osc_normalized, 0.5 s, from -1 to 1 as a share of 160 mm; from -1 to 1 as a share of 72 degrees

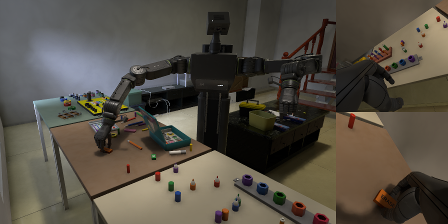R 659 -422 14, -8 1 -100, 99 -15 -8, 12, tips 13 21 104, 13 56 105, 5 37 62, -9 34 55, -18 33 49. L 550 330 217, 1 0 -100, -98 18 -1, 19, tips 12 -17 104, 13 -61 105, 5 -37 62, -8 -34 55, -18 -32 50. Base. Camera 1494 145 517, -91 -28 -31, -30 96 0

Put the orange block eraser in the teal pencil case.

[0.004, 0.002, 0.209, 0.003, 0.000, -0.010, 1.00, 0.001, 0.023, -0.007, 0.003, -0.019, -0.007, 0.001, 0.001, -0.026, 0.000, 0.000, -0.015, 0.003, 0.001, -0.015, 0.000, 0.000, 0.000, 0.000, 0.000, 0.000, 0.52, 0.000, 0.000, 0.000, 0.000, 0.000, 0.000, 0.000, 0.000, 0.000, 0.000, 0.000, 0.000, 0.000, 0.000, 0.000, 0.000, 0.000, 0.000]
